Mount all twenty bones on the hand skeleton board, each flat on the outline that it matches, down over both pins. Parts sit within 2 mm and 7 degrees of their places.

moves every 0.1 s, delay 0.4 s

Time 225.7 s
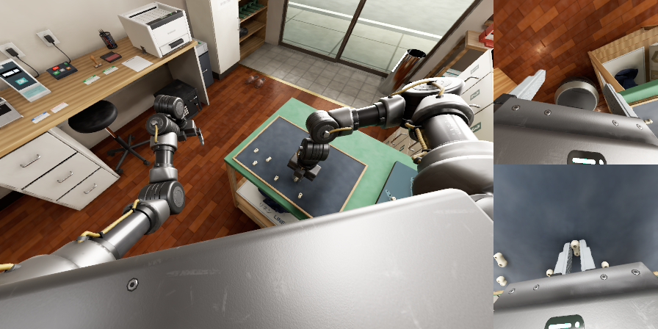C560 R553664327500600500578500438015e607568330 L433651362500600500598500520110e436618288

R501486500500501500500
R504480500500503500500
R514476500500509500500
R526477499500516500500
R542481498500526500500e542481474
R556489496499536500500e552486461
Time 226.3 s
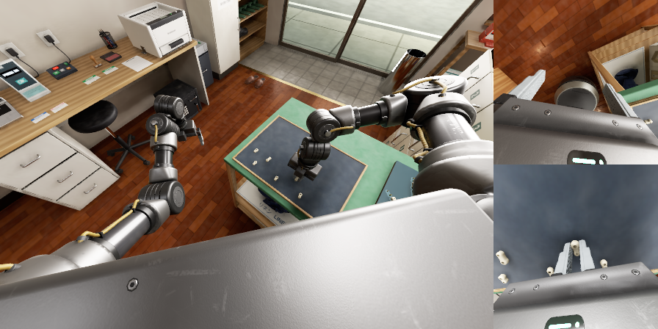C560 R553661326500600500578500438015e607566330 L433651362500600500598500520110e436618288

R567495494499543500500e557489449
R573499492500547500500e558491439
R575500490500549500500
R576500488500550500500
R576499485500550499500
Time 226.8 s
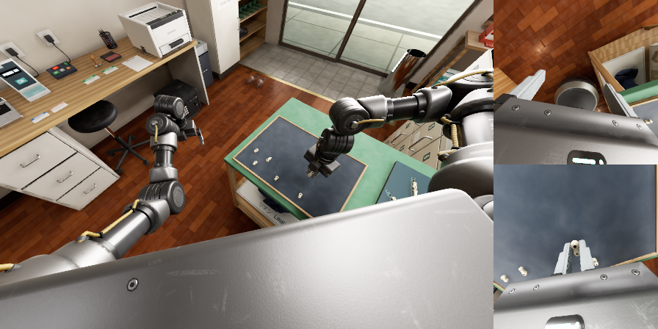C560 R567651326500600500554500416015e623558321 L433651362500600500598500520110e437618288

R574499484500550499500
R574500481500551499500
R573500480500550500500
R572500478500549500500e512494445
R572500476500550499500e508496450
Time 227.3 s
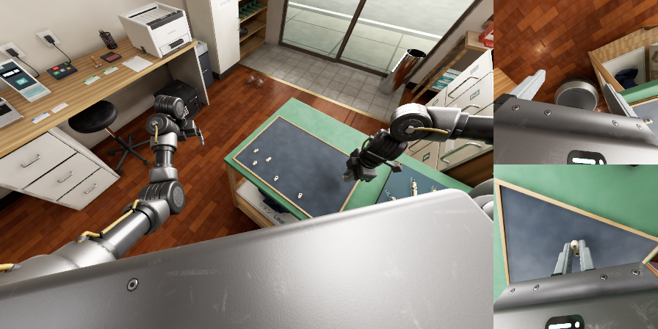C560 R603651321499600500476500403015e647554290 L433651362500600500598500520110e436618288

R571500474500550499500e505498456
R570499472500550499500e503498461
R569500470500550500500e501500467
R569501467500551499500
R568502466500550499500
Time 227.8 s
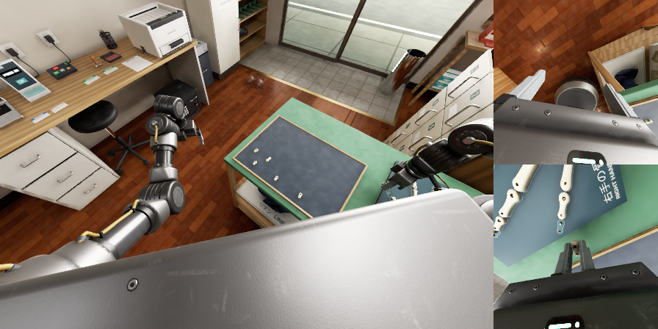C560 R638651311500600500411499454015e655551262 L433651362500600500598500520110e436618288

R567503465500549499500
R563506465500546499500
R555508468500541499500
R543509474500532499500
R531509481500523499500
